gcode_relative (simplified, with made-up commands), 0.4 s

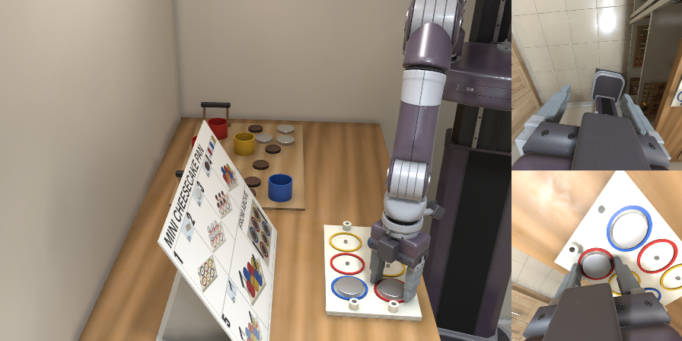R 531 -182 888, 0 0 -100, -45 -89 0, 62. L 442 213 1093, 0 0 -100, 0 -100 0, 94. Base. Camera 1437 -149 1594, -84 -28 -47, -32 95 0

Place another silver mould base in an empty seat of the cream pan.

T1 G91 G1 X-0.6 Y0.3 Z4.8 A0.0 B0.0 C0.0 S61.6
